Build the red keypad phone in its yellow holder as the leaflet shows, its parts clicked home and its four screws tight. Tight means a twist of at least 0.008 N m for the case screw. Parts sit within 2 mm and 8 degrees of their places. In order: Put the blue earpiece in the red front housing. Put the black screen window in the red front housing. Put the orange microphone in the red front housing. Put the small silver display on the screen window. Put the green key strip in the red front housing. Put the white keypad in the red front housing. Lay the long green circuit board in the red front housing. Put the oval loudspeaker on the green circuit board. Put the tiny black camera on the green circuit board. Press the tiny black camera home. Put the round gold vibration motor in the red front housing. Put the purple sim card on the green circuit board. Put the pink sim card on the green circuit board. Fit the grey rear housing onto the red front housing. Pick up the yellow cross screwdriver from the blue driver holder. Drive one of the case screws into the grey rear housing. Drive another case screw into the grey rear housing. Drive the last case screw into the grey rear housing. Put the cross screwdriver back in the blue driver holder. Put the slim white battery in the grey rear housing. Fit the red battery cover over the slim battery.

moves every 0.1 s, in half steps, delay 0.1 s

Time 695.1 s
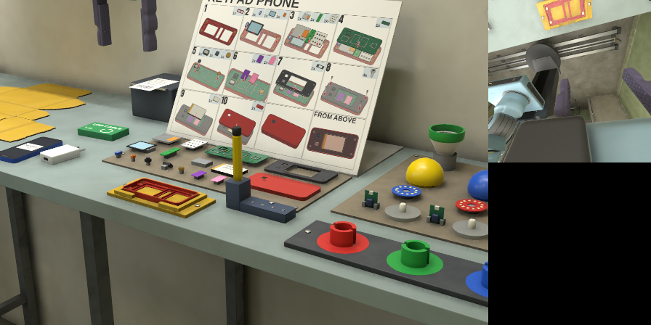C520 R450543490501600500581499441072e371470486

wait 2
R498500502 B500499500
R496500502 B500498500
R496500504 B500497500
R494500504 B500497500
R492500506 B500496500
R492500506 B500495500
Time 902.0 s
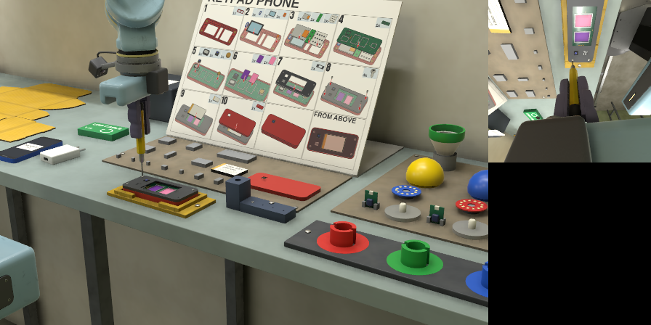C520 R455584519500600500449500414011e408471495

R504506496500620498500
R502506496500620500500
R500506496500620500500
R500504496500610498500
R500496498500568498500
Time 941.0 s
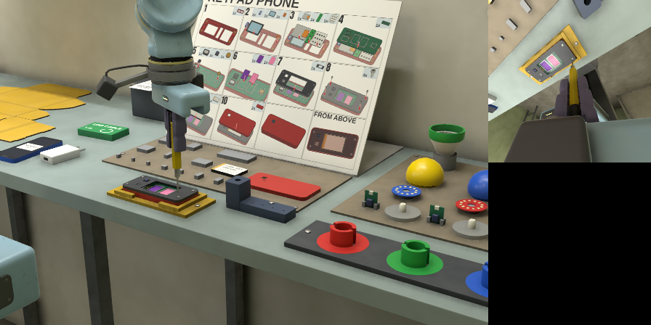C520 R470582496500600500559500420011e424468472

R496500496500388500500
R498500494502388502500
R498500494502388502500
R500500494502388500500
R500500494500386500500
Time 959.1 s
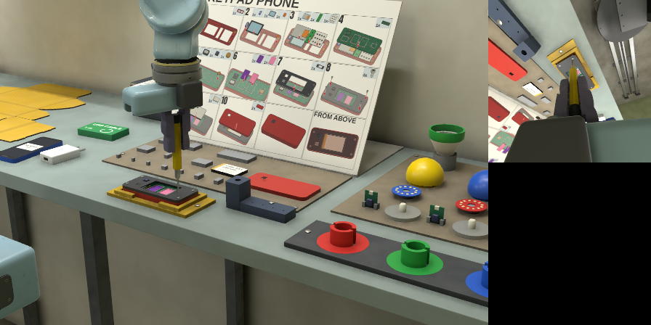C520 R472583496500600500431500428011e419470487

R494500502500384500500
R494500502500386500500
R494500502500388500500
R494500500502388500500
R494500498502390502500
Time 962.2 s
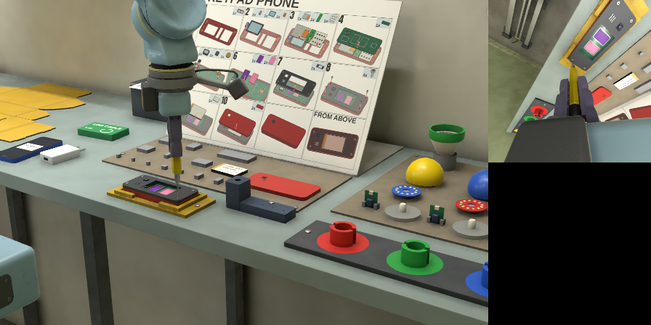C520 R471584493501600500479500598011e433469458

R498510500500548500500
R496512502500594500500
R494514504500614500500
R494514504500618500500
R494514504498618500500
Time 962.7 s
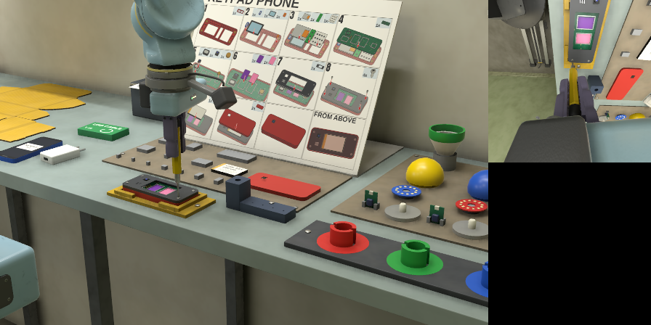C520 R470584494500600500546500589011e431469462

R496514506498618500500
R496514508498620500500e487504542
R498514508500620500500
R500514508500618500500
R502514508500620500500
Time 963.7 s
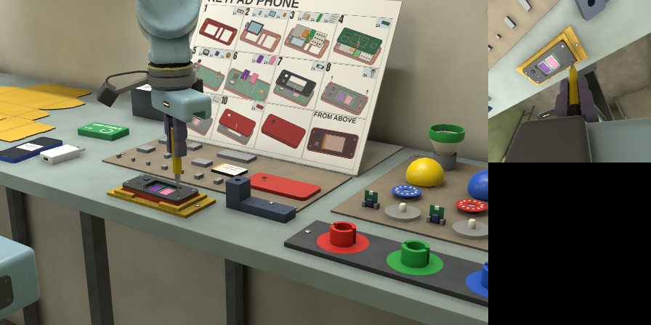C520 R470584496501600500545499411011e423469479

R506514502500620500500
R506514500500618500500
R506514500500620500500
R506514498500618500500
R504514498500620500500
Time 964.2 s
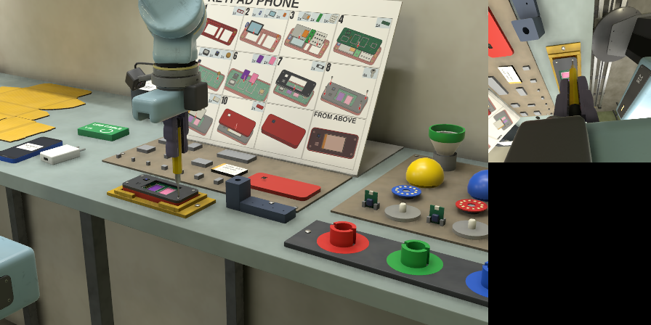C520 R472584496500600499440499420011e419471488

R502514496502618498500e489520550
R502512496500610498500e487520550
R502500498500572500500
R500490500502528500500
R500488500
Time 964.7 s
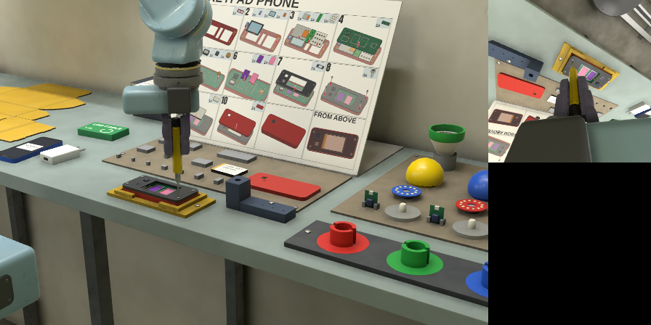C520 R472583495500600500400500493011e415474498

hold
hold
hold
R500492500
R504482502500496500500
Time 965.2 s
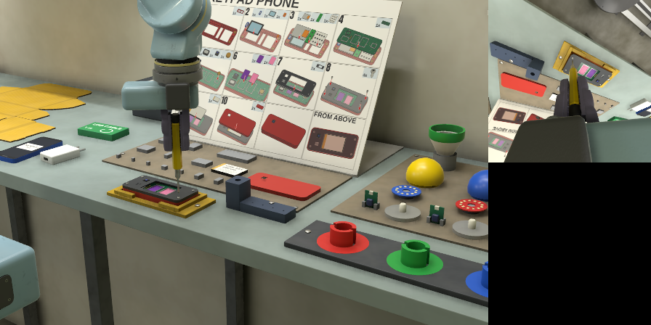C520 R472582495500600500400500493011e414474498

R514468504500482500500
R530462505500466500500
R550466509500442500500
R568474512500422500500
R570490514500418500500
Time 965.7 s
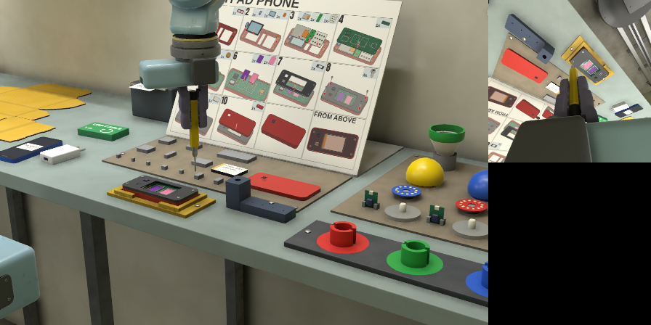C520 R481574496500600500408500460011e415472493

R562502512500426500500
R546514509500444500500
R528520505502466500500
R512518502502484500500
R504510500500494498500
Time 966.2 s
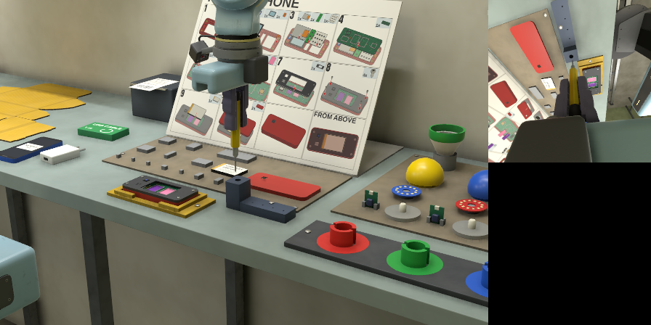C520 R493576499499600500440500420011e428476492

R500506500
hold
hold
hold
R500506502
R500512502
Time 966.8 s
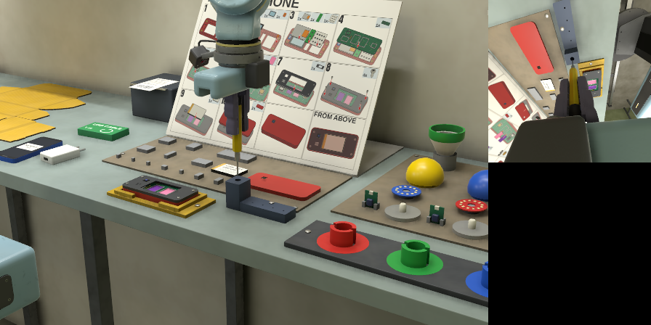C520 R494577499500600500441500419011e429477492

R500518500
R500522498
R500532500
R500538500
R500534500
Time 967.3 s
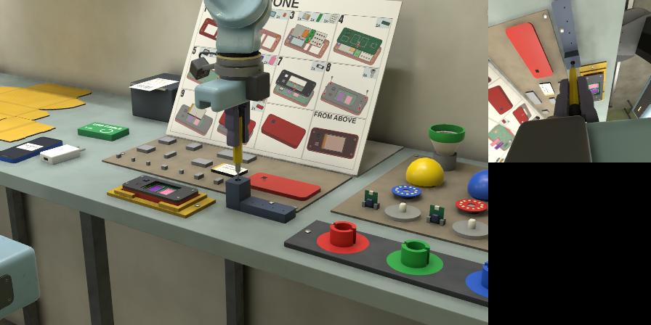C520 R494584499500600500441500419011e432480495

R500522500
R500514500
R500508500
hold
hold
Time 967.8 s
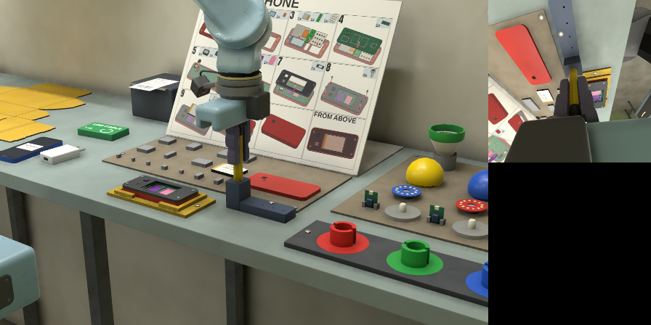C520 R494589499500600500441500419011e434482496

R500500500500500500510
R500500500500500500509
hold
hold
R502500502
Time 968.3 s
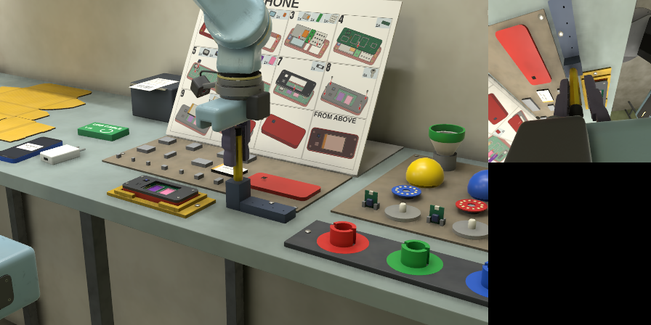C520 R494589499500600500441500419021e434482495

R502496504
R502496504
hold
hold
hold
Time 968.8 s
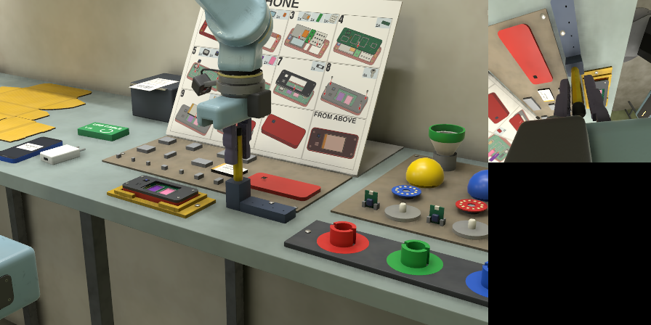C520 R494588499500600500441500419021e434482496

R500490500
R500476500
R500458500
R500442504
R499436522
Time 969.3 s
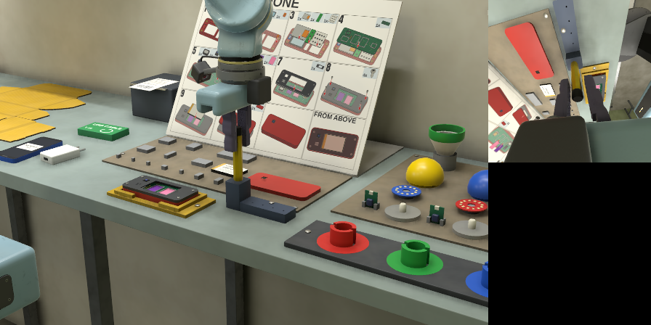C520 R494579500500600500441500419021e430478493

R497446544500502500518
R494472570500504500500
R492500588500504500500
R492524594500504500500
R492538588502504500500
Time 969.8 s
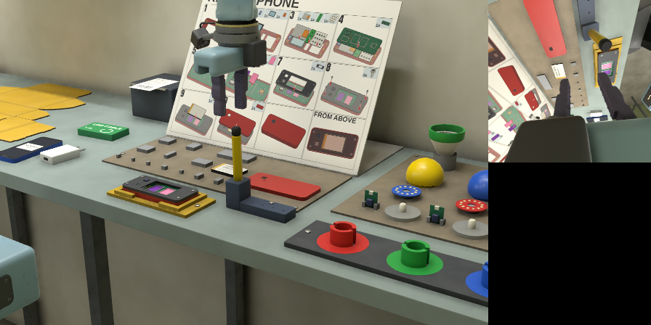C520 R493573516500600500439500420039e425478498

R492552576502504500500
R494566566
R495574548500502498500
R497574530
R498560514
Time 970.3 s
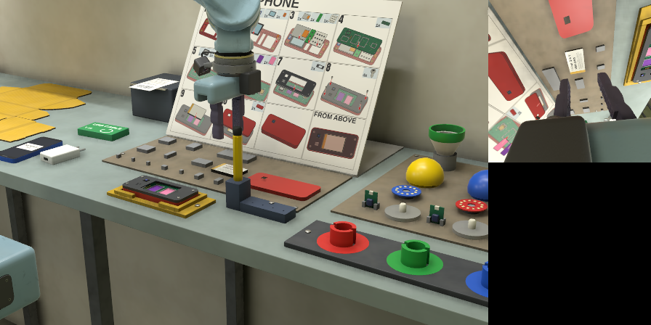C520 R491592534501600500437501422039e429492513

R500544506
R500526500
R500514500
R500506500
R500504500
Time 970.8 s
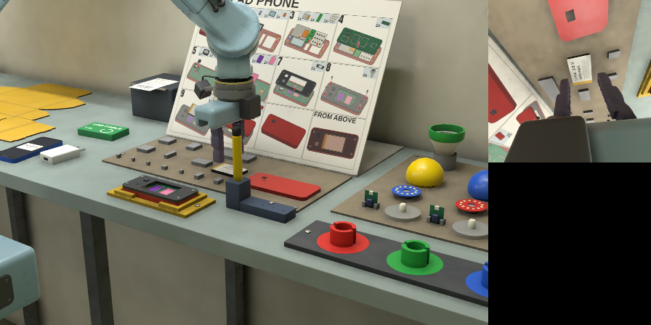C520 R491599535501600501437501422039e431495516

hold
hold
hold
hold
hold
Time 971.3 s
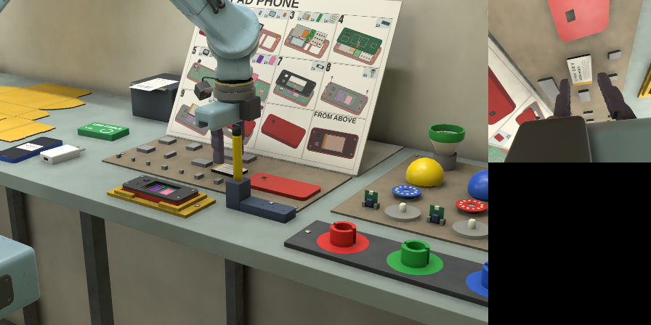C520 R491599535501600501437501422039e431495516

hold
hold
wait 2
R500502500
R500516500
R500528500
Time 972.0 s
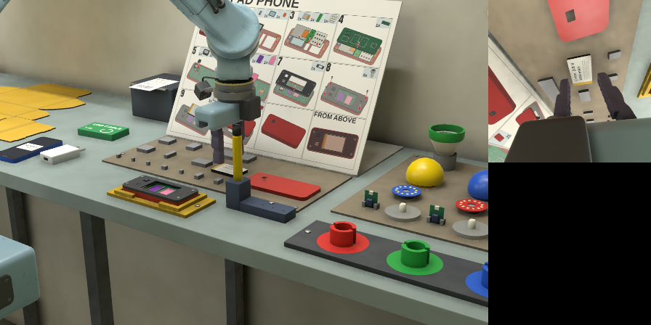C520 R491599535501600501437501422039e431495516

R500526500
R500514500
hold
R500502500
R500500498500500500494
